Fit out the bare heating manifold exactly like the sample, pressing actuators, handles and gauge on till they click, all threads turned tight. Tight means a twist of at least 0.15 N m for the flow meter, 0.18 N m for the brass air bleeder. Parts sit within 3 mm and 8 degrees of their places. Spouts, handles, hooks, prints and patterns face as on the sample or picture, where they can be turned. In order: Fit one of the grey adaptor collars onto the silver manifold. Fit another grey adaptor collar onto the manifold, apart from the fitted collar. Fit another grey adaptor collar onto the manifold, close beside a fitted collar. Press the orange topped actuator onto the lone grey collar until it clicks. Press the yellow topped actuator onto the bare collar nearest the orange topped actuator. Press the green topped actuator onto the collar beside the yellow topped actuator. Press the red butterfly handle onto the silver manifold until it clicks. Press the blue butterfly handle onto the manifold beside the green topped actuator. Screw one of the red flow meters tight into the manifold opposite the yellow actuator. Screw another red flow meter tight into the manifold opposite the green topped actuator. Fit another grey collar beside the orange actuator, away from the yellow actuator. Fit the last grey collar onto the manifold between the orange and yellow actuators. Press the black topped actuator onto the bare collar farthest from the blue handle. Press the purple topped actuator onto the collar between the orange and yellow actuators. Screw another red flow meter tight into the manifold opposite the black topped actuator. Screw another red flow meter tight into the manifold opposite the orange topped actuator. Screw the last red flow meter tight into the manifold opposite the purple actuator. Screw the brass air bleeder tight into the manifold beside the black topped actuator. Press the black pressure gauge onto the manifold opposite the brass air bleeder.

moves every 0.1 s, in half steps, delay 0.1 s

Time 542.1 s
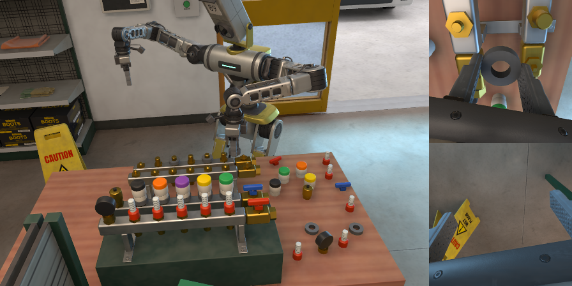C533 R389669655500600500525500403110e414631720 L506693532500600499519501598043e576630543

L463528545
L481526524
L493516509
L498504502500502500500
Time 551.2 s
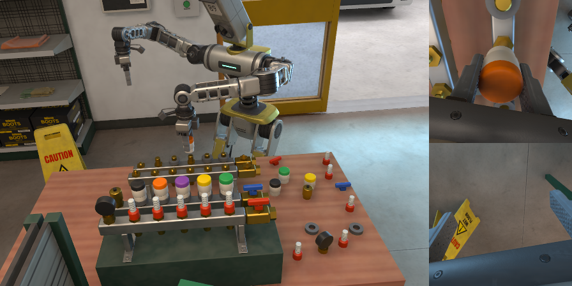C533 R389669655500600500525500403110e414631720 L461692538501600500519499598040e530634549

L447518498
L471520497
L492514497500500502500
hold
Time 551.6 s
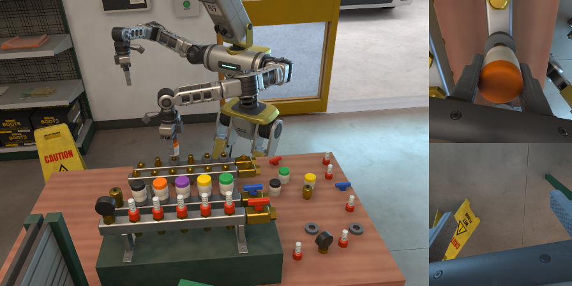C533 R389669655500600500525500403110e414631720 L451696538501600500520500598040e521638553

hold
hold
L500504498
L500508498
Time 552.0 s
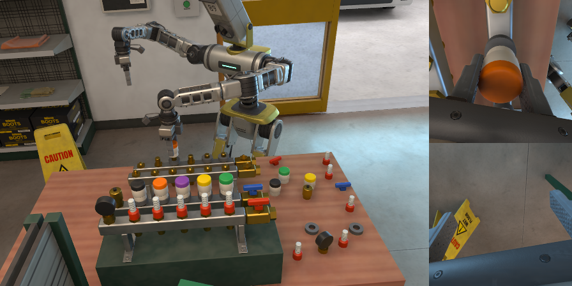C533 R389669655500600500525500403110e414631720 L451696538500600500520500598040e522638553

L500510500
L500510500
L500512500
L500514500
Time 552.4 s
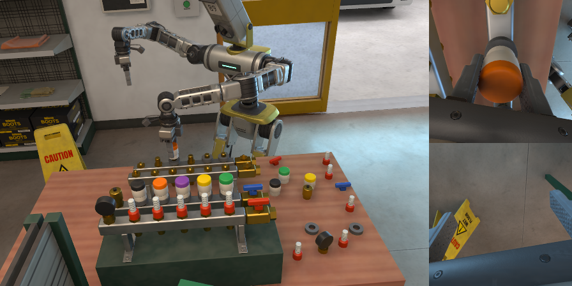C533 R389669655500600500525500403110e414631720 L451699538500600500520500598040e521639553

L500516500
L500512500
L500506500
hold
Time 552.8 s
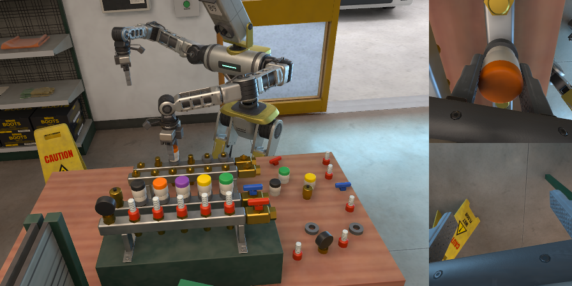C533 R389669655500600500525500403110e414631720 L451701538500600500520500598040e521640553

hold
L500510500
L500518500
L500528500
L500536500
L500542498
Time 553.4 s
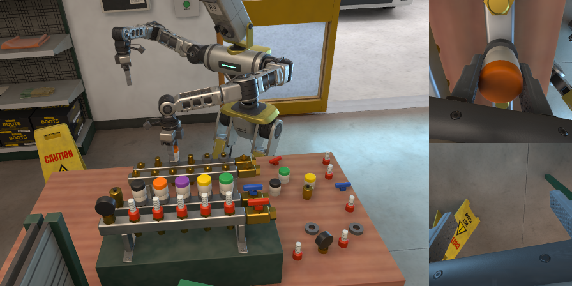C533 R389669655500600500525500403110e414631720 L451701538500600500520500598040e521641553

L500546498
hold
hold
L500530500
L500514500
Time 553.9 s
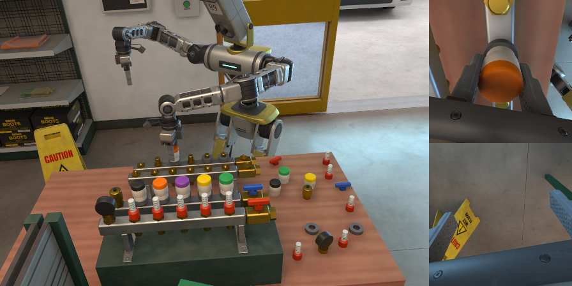C533 R389669655500600499525499403110e414632720 L451701538500600500520500598040e521641553

L500504500
L500496500
L500494500
hold
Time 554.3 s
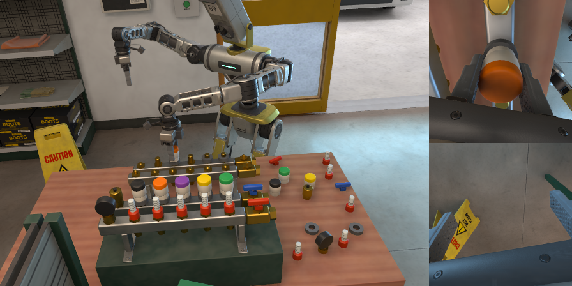C533 R389669655500600500525500403110e414631720 L451701538500600500520500598040e522641553

hold
L500498500500500498510
hold
hold
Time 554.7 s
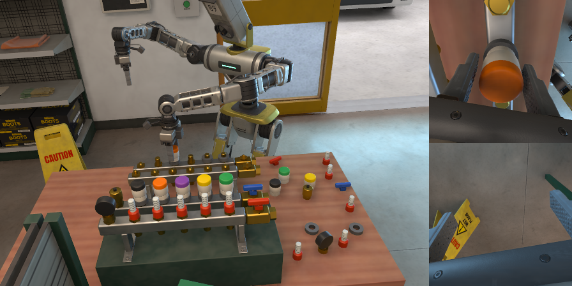C533 R389669655500600500525500403110e414631720 L451701538501600500520500598050e521640553

L502504500
hold
L500502500
hold
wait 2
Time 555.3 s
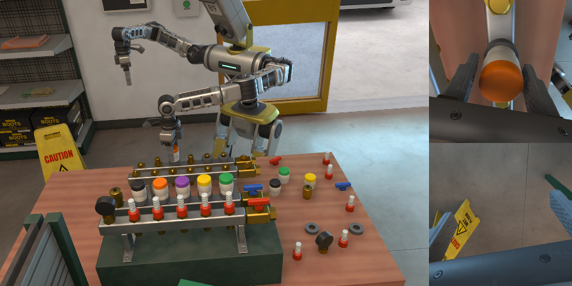C533 R389669655500600500525500403110e414631720 L451701538501600500520500598050e521641553

L500482500
L500458500
L500432500
L504418500500498500511
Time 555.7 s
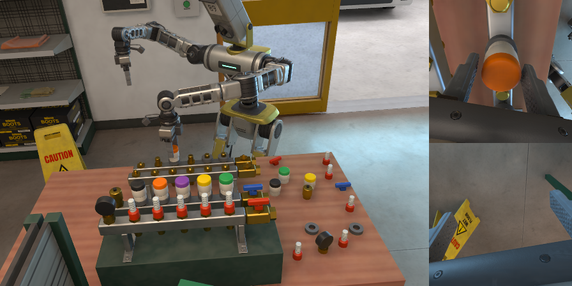C533 R389669655500600500525500403110e414631720 L451693538501600500520500598050e521637554

L524424495500494500500e528452497
L547444490500490500500
L577472485500486500500
L597494483500484500500
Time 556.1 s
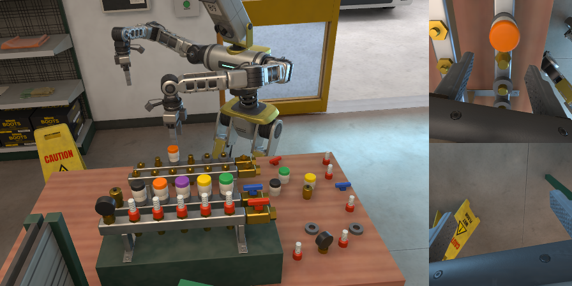C533 R389670655500600500525500403110e414631720 L464681536500600499511500599061e532628550

L604508480500484500500
L605514482502484500500
L605520482502482500500
L605522482500482500500
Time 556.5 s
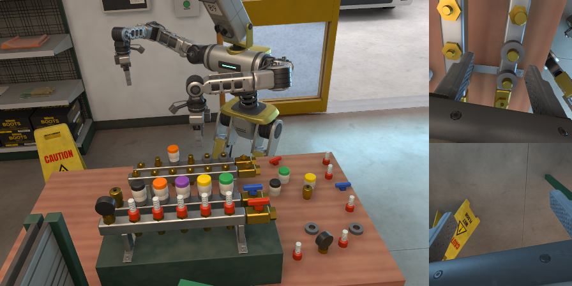C533 R389669655500600500525500403110e414631720 L484683533500600500500500600061e555628543

L603524482500482498500
L603524482502480498500
L602524480502480500500e595514507
L602524480500482500500e596514515
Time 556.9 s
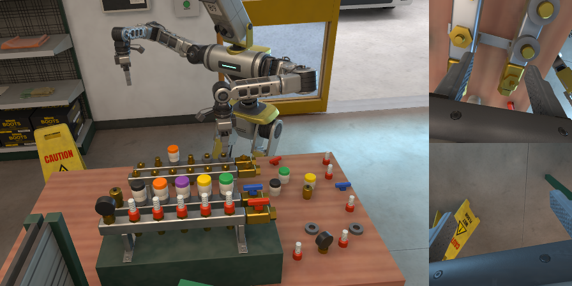C533 R389669655500600500525500403110e414631720 L506688529500600500486500599061e577631543

L603522482500482500500
L603522482500480498500
L602524480500480498500
L602524480500482498500
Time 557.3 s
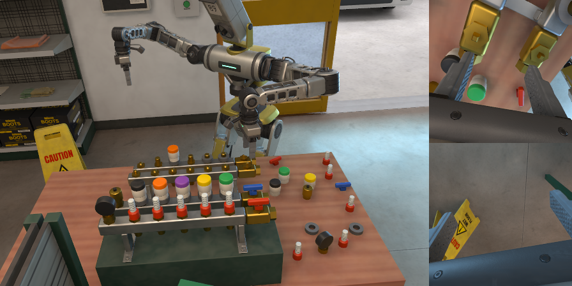C533 R389669655500600500525500403110e414631720 L531694524500600500470500595061e597637549

L605522482500482500500
L603522482500482500500
L603524482502482500500
L603528482502482498500
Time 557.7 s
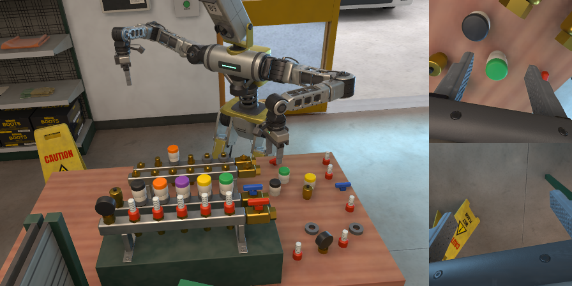C533 R389669655500600500525500403110e414631720 L551698521499600500459500591061e613645559

L602530480500482498500
L598530480500484500500
L589534484500486500500
L573536487500488498500
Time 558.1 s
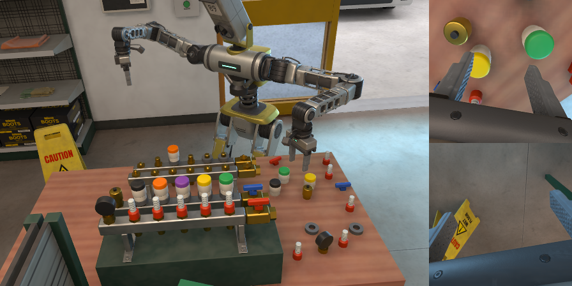C533 R389669655500600500525500403110e414631720 L572705518500600501448499586061e623651569

L547534490500492498500
L524528495498494500500
L508514499
L502504500
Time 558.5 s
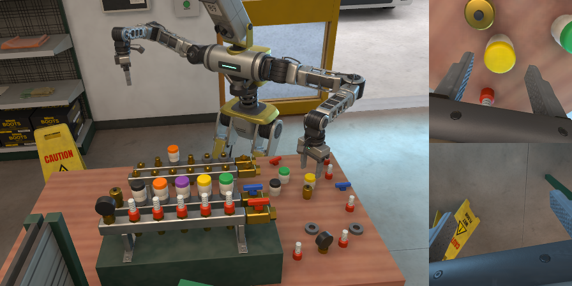C533 R389669655500600500525500403110e414631720 L579711517500600500444500583061e625652572

hold
hold
L500516500
L500534502
L502548502
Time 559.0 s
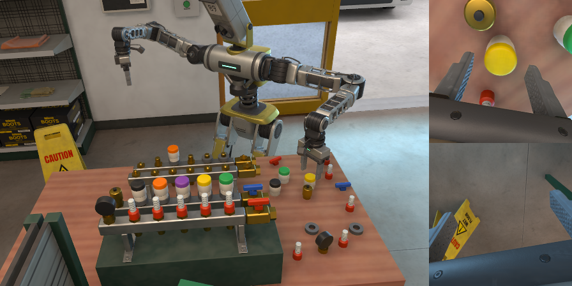C533 R389669655500600500525500403110e414631720 L579715517500600500444500583061e625652572

L502552500
L500546500
L500532500500500500500
L500518500
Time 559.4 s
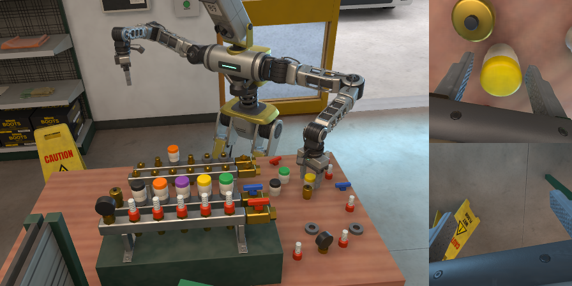C533 R389669655500600500525500403110e414631720 L579724517500600500444500583061e624652571

L500508500500500500460
L500504500500500500460
L500502500500500500460
L500502500500500500490
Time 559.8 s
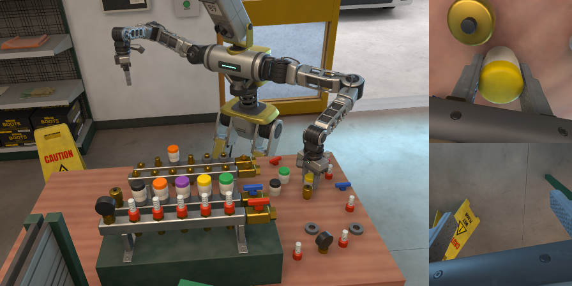C533 R389669655500600500525500403110e414631720 L579725517500600500444500583040e624652571

L500502500500500500490
L500502500500500500490
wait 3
L498482502
L493458505
L473434513
L455422525
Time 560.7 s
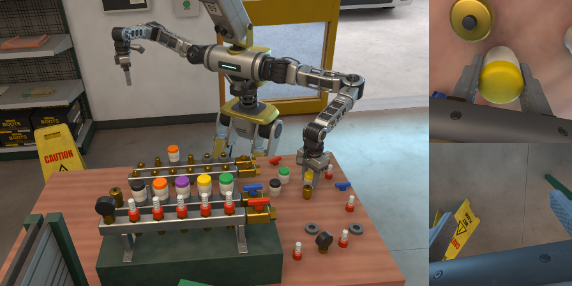C533 R389669655500600500525500403110e414631720 L578719517500600500444500583040e624652572

L436428536
L421442544
L411456547
Re500500498 L405466547e460472454
